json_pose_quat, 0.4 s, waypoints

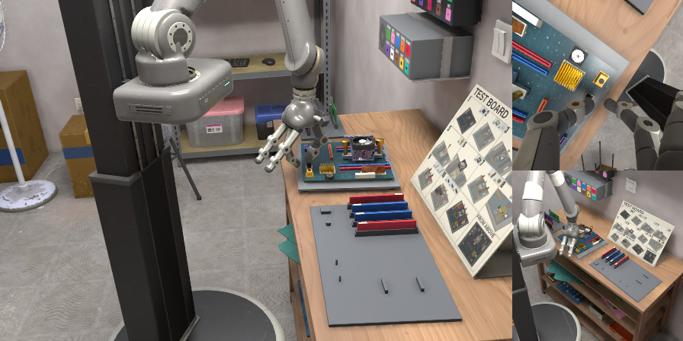R 336 182 62, -3 -3 -100, -68 -73 4, 15, tips 0 -17 172, 30 125 157, 0 21 178, -30 125 157. Base. Camera 713 -1104 717, -33 83 -46, 94 34 -7
{"arm": {"position": [0.336, 0.182, 0.062], "rotation": [0.021, 0.931, -0.365, -0.008], "gripper": 0.015, "thumb": [0.000, -0.017, 0.172], "index": [0.030, 0.125, 0.157], "middle": [0.000, 0.021, 0.178], "ring": [-0.030, 0.125, 0.157]}, "base": [0.000, 0.000, 0.000]}

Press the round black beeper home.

{"arm": {"position": [0.331, 0.176, 0.074], "rotation": [0.047, 0.930, -0.365, -0.009], "gripper": 0.031, "thumb": [0.000, -0.034, 0.181]}, "base": [0.000, 0.000, -0.001]}
